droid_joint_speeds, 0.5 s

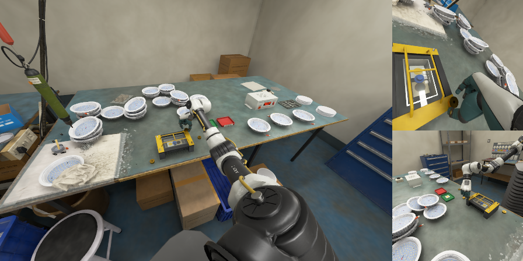R joints 44 37 62 49 -76 -34, 587 -500 84, 0 0 -100, 96 29 0, 23, tips 17 18 125, 15 70 126, 7 43 74, -10 40 67, -21 40 60. Torso joints 296. Base. Head -45 38. Camera 90 -65 643, 51 -56 -66, -70 -71 5

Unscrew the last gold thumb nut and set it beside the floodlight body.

[-0.22, 0.07, 0.32, 0.07, -0.03, 0.18, 0.82, 0.000, 0.000, 0.000, 0.000, 0.003, 0.000, 0.000, 0.000, 0.000, 0.000, 0.000, 0.000, 0.000, 0.000, 0.000, 0.000, 0.000, 0.000, 0.000, 0.00, 0.00]
